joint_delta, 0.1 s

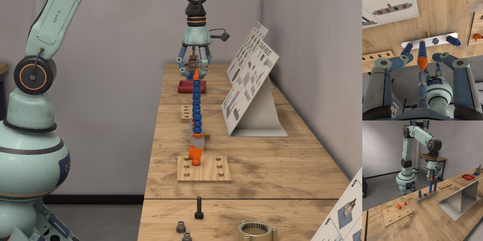R joints -5 10 92 -1 67 136, 469 37 1071, 2 -1 -100, -65 -76 -1, 47, tips 0 -31 146, 27 16 146, -28 16 147. Torso joints 234. Base. Camera 405 -1854 1410, 1 97 -25, 100 -1 0

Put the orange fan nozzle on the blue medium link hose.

R503499459506552494501t500500500i500500500m500500500 B500500500
